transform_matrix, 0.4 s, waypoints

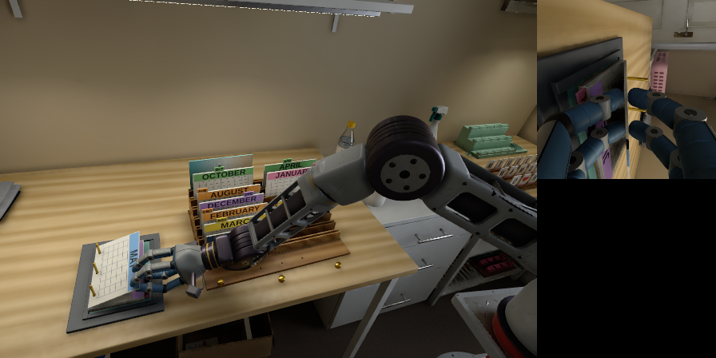R 1109 -242 857, 96 5 -29, 29 4 96, 2, tips 18 -9 146, 18 9 146, -18 9 147, -18 -9 146. Base. Camera 950 209 1458, -19 -79 -58, -98 16 10
matrix: -0.062 0.287 0.956 1.109 0.998 0.044 0.052 -0.242 -0.027 0.957 -0.289 0.857; gripper: 0.002; thumb: 0.018 -0.009 0.146; index: 0.018 0.009 0.146; middle: -0.018 0.009 0.147; ring: -0.018 -0.009 0.146
base: 0.000 0.000 0.000

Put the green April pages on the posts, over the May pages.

matrix: -0.062 0.287 0.956 1.108 0.998 0.044 0.052 -0.242 -0.027 0.957 -0.289 0.857; gripper: 0.013; thumb: 0.018 -0.014 0.146; index: 0.018 0.014 0.146; middle: -0.018 0.014 0.146; ring: -0.018 -0.015 0.146
